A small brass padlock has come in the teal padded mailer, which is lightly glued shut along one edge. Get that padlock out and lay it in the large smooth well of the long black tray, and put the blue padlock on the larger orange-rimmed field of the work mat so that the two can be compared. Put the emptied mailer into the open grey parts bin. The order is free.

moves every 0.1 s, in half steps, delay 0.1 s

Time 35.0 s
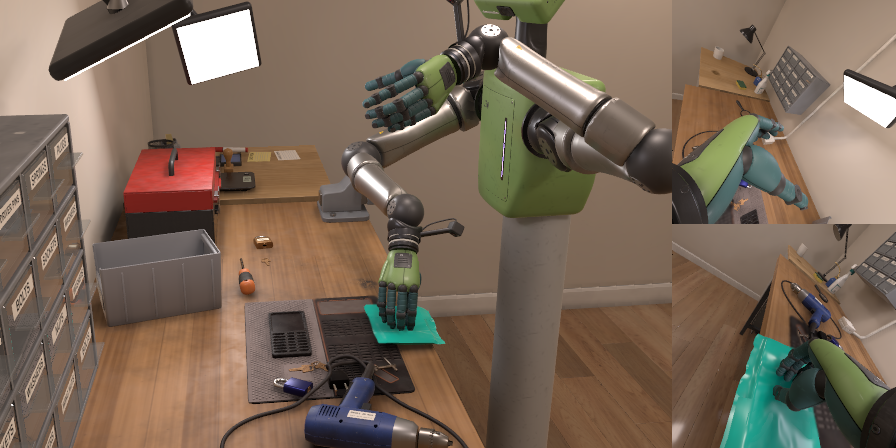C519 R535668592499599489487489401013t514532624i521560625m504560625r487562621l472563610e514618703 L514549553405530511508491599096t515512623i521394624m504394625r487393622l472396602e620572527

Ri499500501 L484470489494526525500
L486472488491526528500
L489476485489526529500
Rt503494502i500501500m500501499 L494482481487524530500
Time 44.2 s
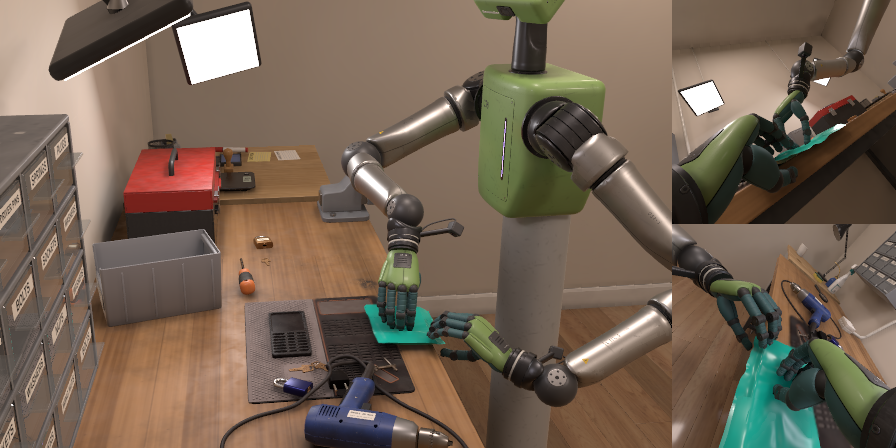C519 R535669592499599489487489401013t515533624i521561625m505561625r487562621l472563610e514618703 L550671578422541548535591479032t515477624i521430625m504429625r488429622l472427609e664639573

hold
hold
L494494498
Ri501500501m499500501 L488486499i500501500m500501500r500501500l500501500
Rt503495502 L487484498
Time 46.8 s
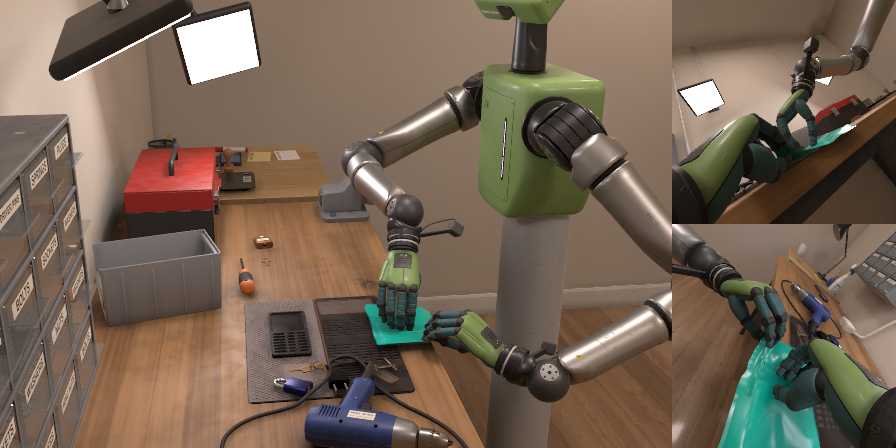C519 R535669592499599489487489401013t515533624i521561625m504561625r487562621l472563610e514618703 L547668577422541548535591479000t516455621i520441625m504443624r488445622l472443609e662639571

R499522502 Lm500507497r500502500l500501500
R499504504502500501500i500502500 Lt503479489i499518493
R500480510504498501500 Lt502478489m500508497l500502500
R500464524511494505500m499500500
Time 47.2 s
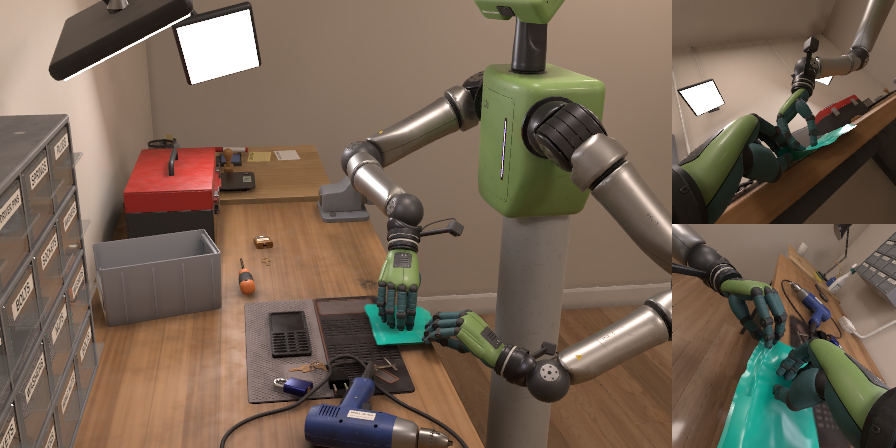C519 R535668592499600491487491401015t517532625i521561625m505562625r487562621l472563610e513616703 L547668577422541548535591479000t517455621i522442625m504444624r488447622l472445609e662639571

R500454539520488509500t499500500i500499500m499499500 Lr500501500
R498456548526484511500t498504499 Li499518493
R497460549526484511500t497505499
R497476532517490507500 Lt502477488
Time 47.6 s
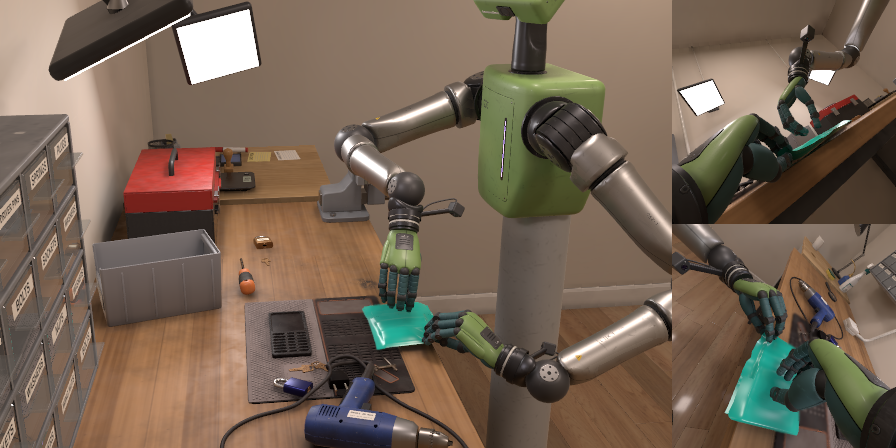C519 R534659601492600505497505400016t516530625i521561625m504561625r487562621l472563610e509602703 L547668577422541548535591479000t517455621i522442626m504444625r488448622l472446609e662639571

R499490512 Lt502477488m501508496r500501500
Li497518492
Ll500501500
hold
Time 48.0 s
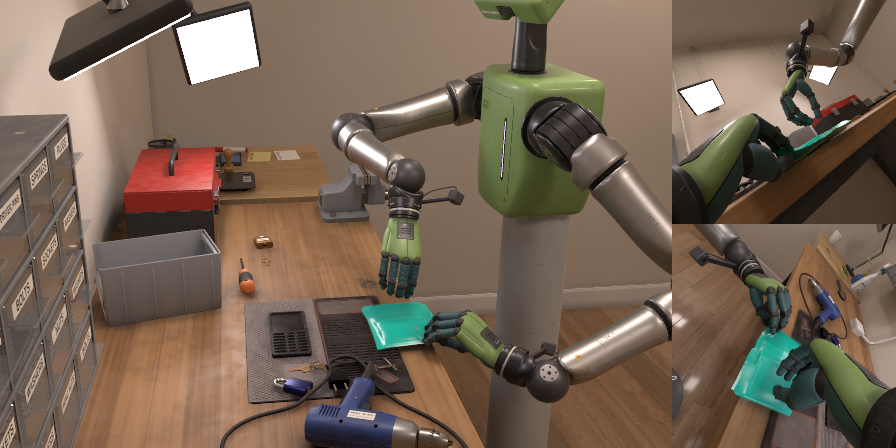C519 R534656605490599510499510401013t515533625i521561625m504561625r487562621l472563610e508601703 L547668577422541548535591479000t517455621i522442626m504445625r488449622l472447609e662639571

Rt500495501i500507502m500497498r500499500
Rt500482502i499521503m501486486r501489492l502495498
Rt500466501i496533501m502481466r502478474l506481486
Rt501465499i495535498m502486456r503480457l508475468
Rt500471496i495525495m501497465r502489458l505481458
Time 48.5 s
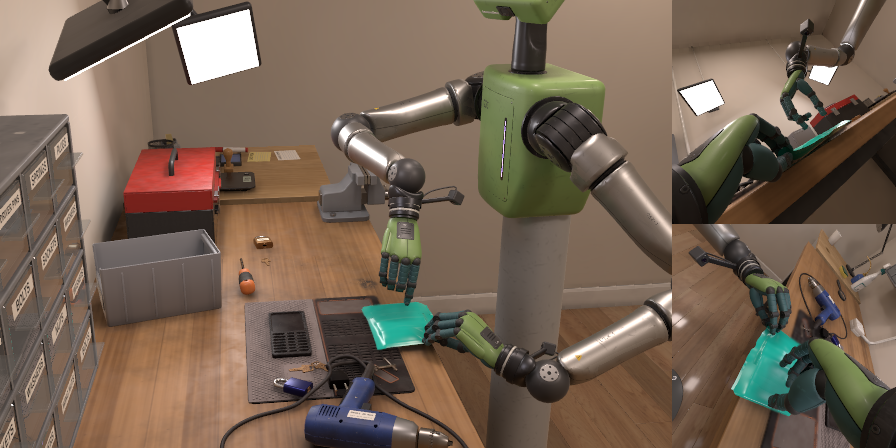C519 R534656604490599510499510401048t515504627i518592627m506542593r489540596l478545596e508601703 L547668577422541548535591479000t517455621i522442626m504445625r488449622l472447609e662639571

Rr500500471l501493467
Rt500492498m500502494r500501491l500500483
Ri500502500m500500498r500500498l499502494
Rr500500498l500501496
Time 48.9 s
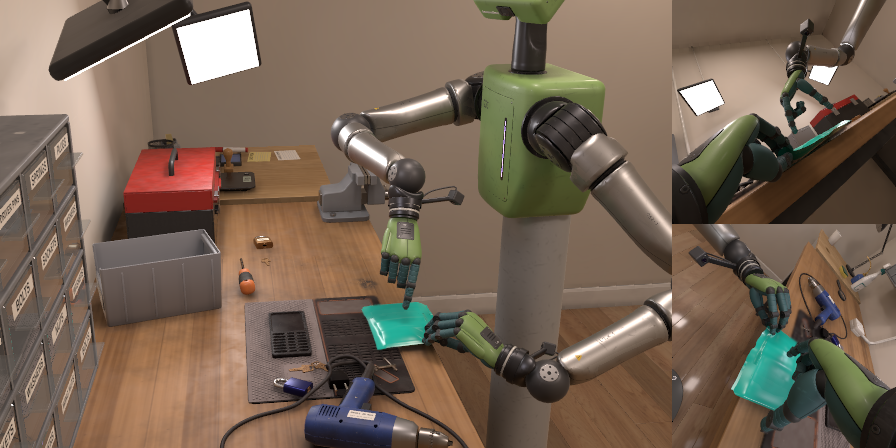C519 R534656604490599510499510401072t515488623i515606623m506544575r490539570l479538563e508601703 L547668577422541548535591479000t517455621i522442626m504445625r488449622l472447609e662639571

Rr500500498l500501497
Rr500500498
R500500500502500501500t500503501i500497501r500501498 L500500503
R500498503503500502500t500509502i500491502 L499500509498496499500
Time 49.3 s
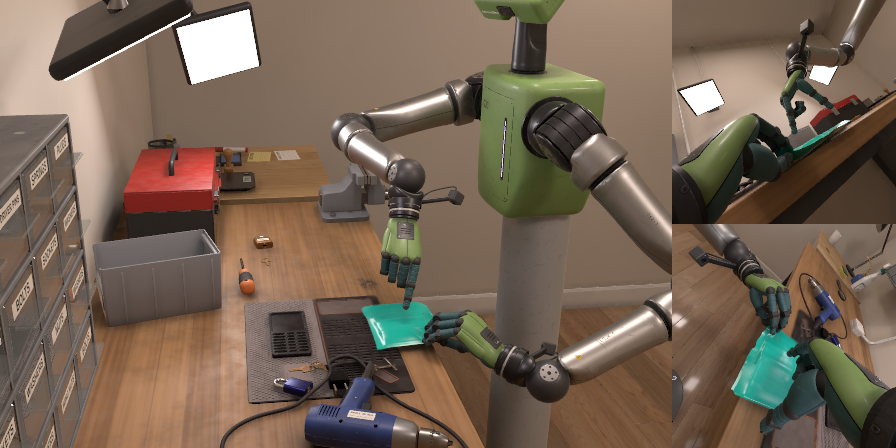C519 R534656605490599511499511401071t515488623i515605624m506544574r490540567l479539560e508600703 L547668577422541548535591479000t517455621i522442626m504445625r488449622l472447609e662639571

R504496505506498502500t500511501i500489501 L500502514500492497500
R503496507506496502500t500511501i500488501 L500502517500490497500
R503496507506496502500t500510500i500489500 L499502519500488497500
R504496505506498502500t500510500i500488500 L497502518498488499500
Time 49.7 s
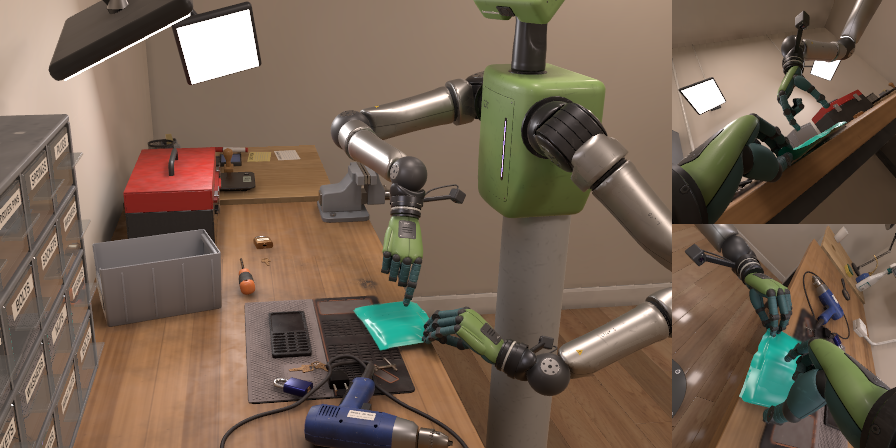C519 R534656606488598514501514401053t515500625i515593625m506544574r490540566l479539560e508599702 L547669580420542543537591480000t517455621i522442626m504445625r488449622l472447609e665639574

R505496506506498502500t500510500i500489500 L497502518498490499500
R504496505506496502500t500510500i500489500 L497500518500490497500
R503496507506496502500t500509500i500488500 L497502518500490497500
R503496507506496502500t500509500i500488500 L499502519500490497500
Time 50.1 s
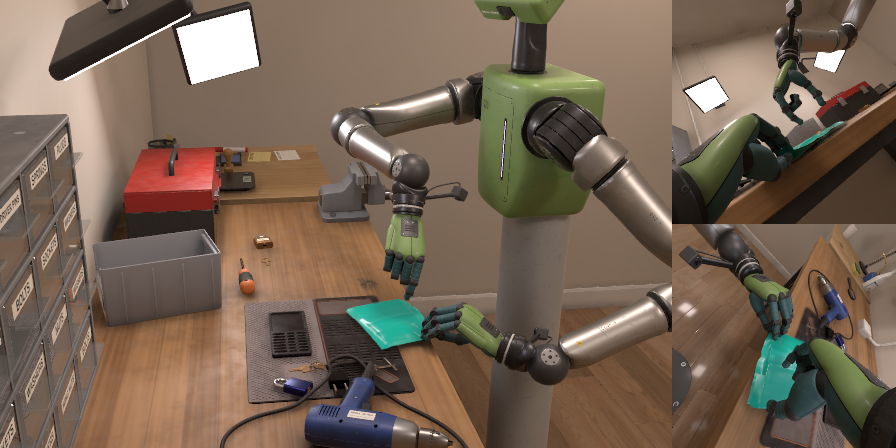C519 R535655607486597519503519402032t515513625i515577626m506543574r490540566l479539560e508596701 L546669584417544535541590483000t517455621i522442626m504445625r488449622l472447609e668640581

R504498505506498502500t500509500i500494500 L499502519500490497500
R504500505508498503500t500509500i500495500 L499500519500490497500
R503500507509498501500t500502499i500495499 L497500518500490497500
R504502508510498502500t501512497i502483496m500500498r500500498l500500498 L497502518498490499500
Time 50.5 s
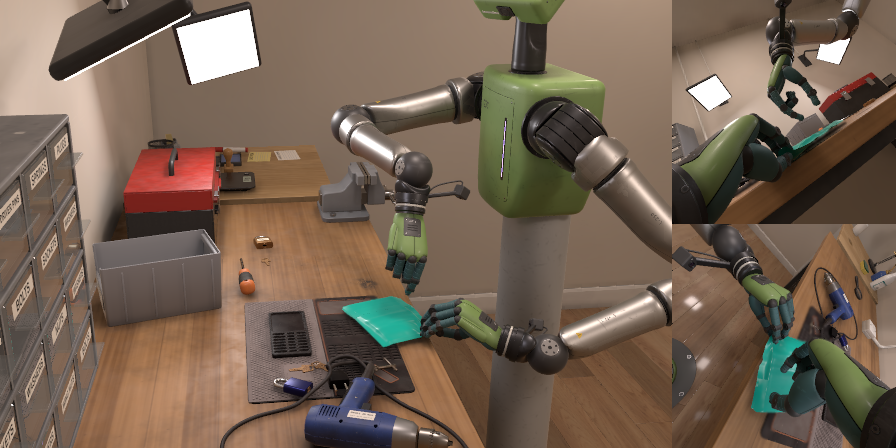C519 R536654609485596524505525403018t515523625i515569626m506543574r490540566l479539560e508595699 L545669588416546528544589486000t517455621i522442626m504445625r488449622l472447609e671641587

R504506508510498502500t500504500i500499500m500500501r500499500l501500500e505502486 L499502516498490499500
R504508505510498502500t500509498i500494498m500500499r500500499l500500499e506510487
R503510507512498504500t501517496i501488496m500500497r500500497l500501498e508514486
R504510505512498504500t499498501i499505501m500500501r500500501l500500501e509514484 L500500500
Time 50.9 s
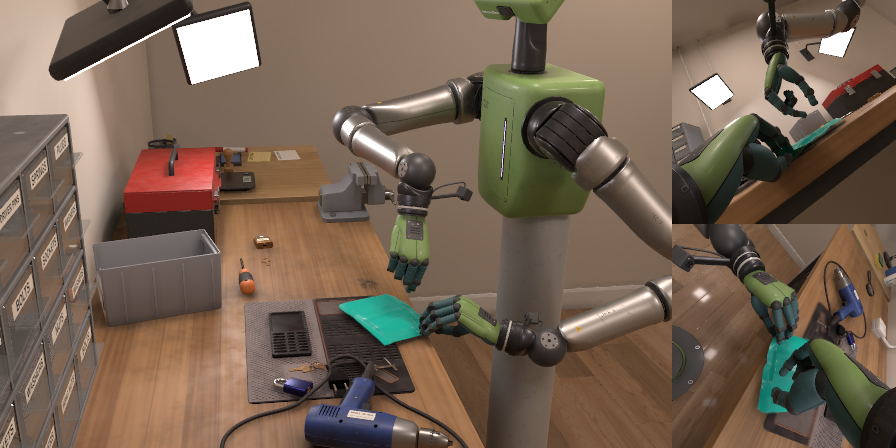C519 R536656611482593531506533406003t516533622i516558623m506543573r490540565l479539558e510596696 L545670589415547524545588487000t517455621i522442626m504445625r488449622l472447609e672641591

R505510506512498504500m500500502e509514484
R504510508512498504500m500500502r500500502l500500502e507506483
R505510506512498504500m500500501e507500483
R504510505512498504500e508506481
